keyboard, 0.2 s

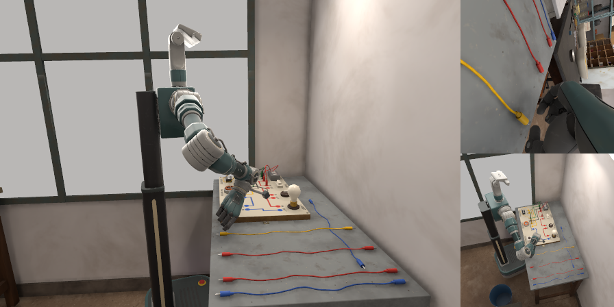R -37 489 917, -54 84 7, -9 3 -100, 9, tips 17 30 107, 18 64 108, 6 43 74, -10 40 66, -22 39 60. Base. Camera 1323, 0 22 98, 100 2 0

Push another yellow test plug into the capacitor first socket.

> a1 k1
